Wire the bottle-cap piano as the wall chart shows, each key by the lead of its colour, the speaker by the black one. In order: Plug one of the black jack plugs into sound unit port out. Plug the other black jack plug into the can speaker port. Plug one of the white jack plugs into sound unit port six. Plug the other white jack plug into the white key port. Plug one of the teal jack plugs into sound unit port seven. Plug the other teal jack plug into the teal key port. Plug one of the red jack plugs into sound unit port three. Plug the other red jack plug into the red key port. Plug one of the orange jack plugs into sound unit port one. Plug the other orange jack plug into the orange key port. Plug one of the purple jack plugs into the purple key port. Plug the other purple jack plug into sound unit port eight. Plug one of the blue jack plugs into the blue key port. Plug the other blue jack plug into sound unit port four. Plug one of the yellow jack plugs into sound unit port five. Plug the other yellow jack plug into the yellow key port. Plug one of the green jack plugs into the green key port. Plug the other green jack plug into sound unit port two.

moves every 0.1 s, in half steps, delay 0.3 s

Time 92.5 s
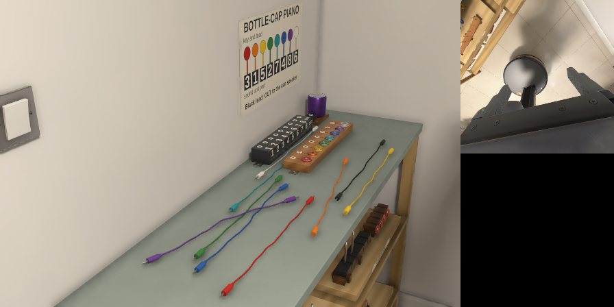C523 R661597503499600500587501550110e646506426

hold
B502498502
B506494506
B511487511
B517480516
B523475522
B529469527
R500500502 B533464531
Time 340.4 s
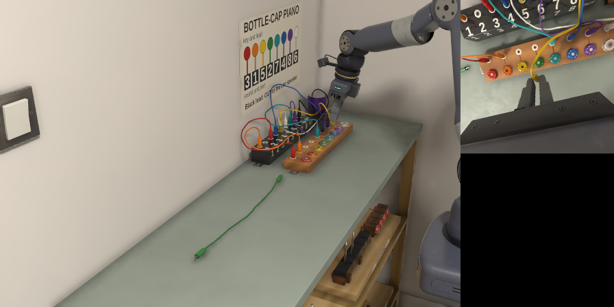C523 R571634617478597512546499589011e626543544

R457524500514502529500
R467530503511502527500
R479538504508502520500
R489540504505502513500
R495526503
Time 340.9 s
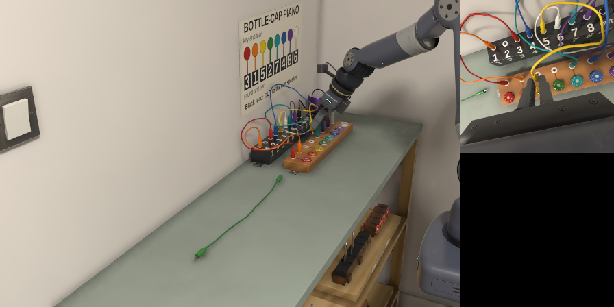C523 R557639616452584526549501587011e625543542

R500508500502500500500
hold
hold
R502504500
R502508500
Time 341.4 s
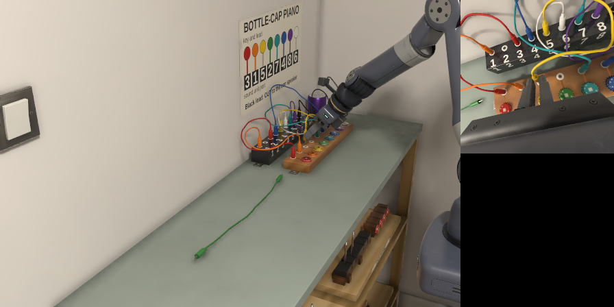C523 R554646617444577531550503586011e623545547

R500510500
R500514500
R500522498
R500526498
R500528498
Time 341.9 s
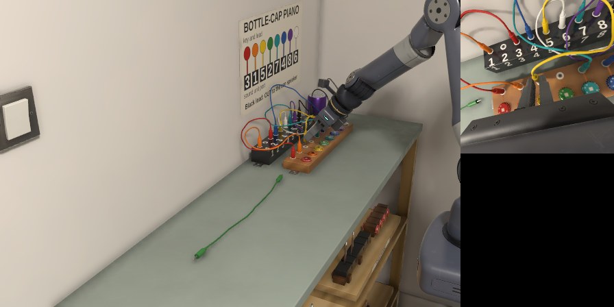C523 R554648617444577531550502586011e622545547

R502526498
R502526498
R500518498
R500506498
R500498498
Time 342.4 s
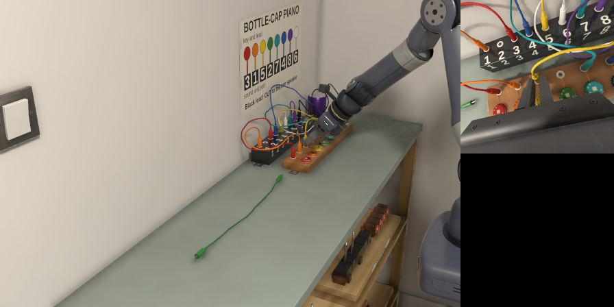C523 R554651617443576532550502586011e621547550

R500496498
hold
hold
R500496498500500502510
R500496498500500502509
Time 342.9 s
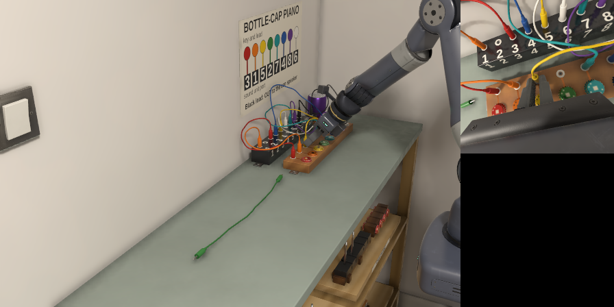C523 R554652617444577531550502586011e621547550

hold
hold
hold
hold
R516478491501496496500
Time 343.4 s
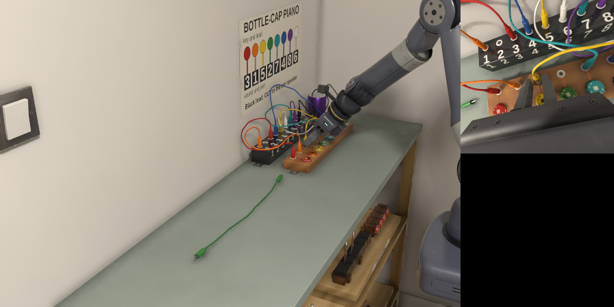C523 R554652617444577531550503586020e621546549

R532456482504492493500
R535446480505488487500
R530448484506484481500
R527452485509482475500
R524456482510478471500
R515466478510478471500
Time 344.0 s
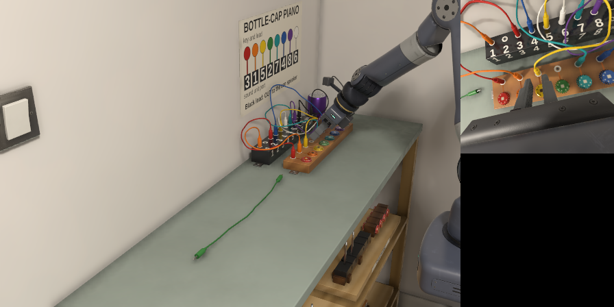C523 R559644614446579529545498589020e626543543

R506476473510478471500
R495486462508478471500
R486494456508478471500
R481500453510478471500
R479502453510476471500
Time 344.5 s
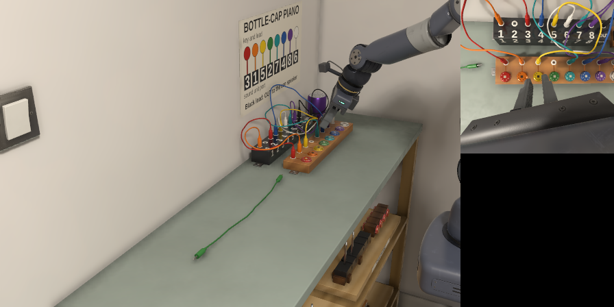C523 R564634608462588528524480595020e630540533

R479502451510476471500
R479502451510478471500
R479502453508478471500
R477502453508478471500
R479500453509476473500
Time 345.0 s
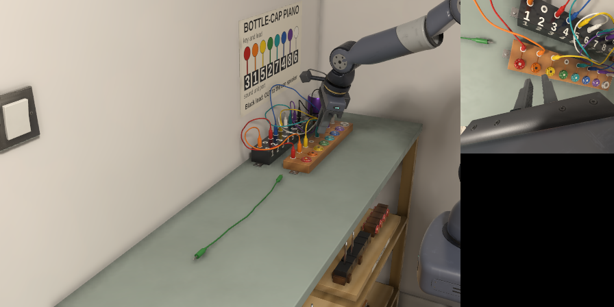C523 R560633595481593531495468595020e628539529

R479500453509476473500
R479500453510478471500
R477502453508478471500
R477502454508478471500
R476502458510478471500
